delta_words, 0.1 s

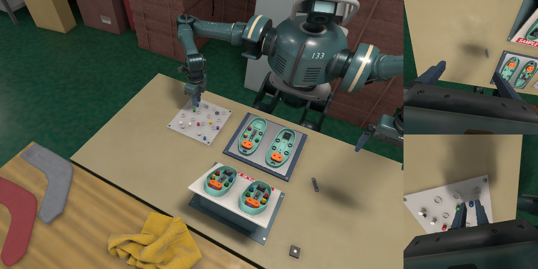R -31 859 896, 1 100 0, 49 -1 87, 20. L 487 626 433, 0 100 1, -86 -1 52, 110. Base. Camera 897, -1 77 63, 100 1 0

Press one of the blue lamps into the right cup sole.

R down 10 L right 0 B500500500
